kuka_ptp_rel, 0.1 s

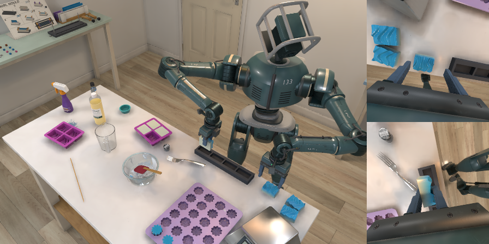R joints 118 53 -124 127 -81 81 -1, 340 -238 1019, -9 -14 -99, -93 38 3, 28. L joints 80 30 -85 103 79 -88 -130, 450 78 988, 7 -5 -100, -37 -93 2, 84. Torso joints 457. Base. Camera 1369 39 2053, -71 -27 -65, -34 94 -2

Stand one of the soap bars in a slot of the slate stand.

R: PTP_REL {A1 -2.53, A2 0.81, A3 0.69, A4 0.44, A5 -2.51, A6 0.14, A7 0.50}
R: GRIP(23.8)
L: PTP_REL {A1 0.01, A2 -0.27, A3 -0.18, A4 -0.75, A5 0.54, A6 -0.57, A7 -0.21}
